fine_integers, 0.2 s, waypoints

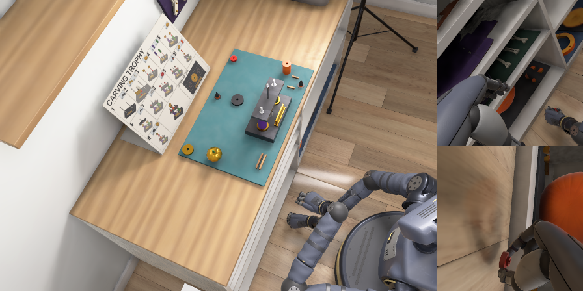R 534 -112 27, 48 -51 -71, 73 68 0, 11, tips 15 28 124, 15 64 125, 6 44 63, -10 42 56, -22 41 51. L 429 -46 502, 0 0 -100, -91 42 0, 96, tips 15 12 123, 21 -106 124, 4 -106 125, -13 -107 122, -28 -104 102. Base. Camera 371 502 2114, 30 -36 -88, -90 -41 -13
53400,-11219,2720,9577,21997,-3921,1100,1494,2820,12424,1500,6420,12548,643,4419,6331,-964,4180,5625,-2176,4116,5124,42948,-4641,50246,16840,-26508,-55,9600,1511,1199,12309,2108,-10567,12423,399,-10621,12529,-1252,-10688,12155,-2814,-10439,10221,0,0,0

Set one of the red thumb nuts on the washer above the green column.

52998,-12384,3367,10469,23109,-3465,0,1588,3641,12236,1587,5665,12362,642,4466,6345,-1066,4231,5704,-2156,4160,5143,42940,-4647,50226,16842,-26510,-58,9600,1511,1198,12309,2108,-10567,12423,399,-10621,12529,-1252,-10688,12155,-2814,-10439,10221,0,0,0
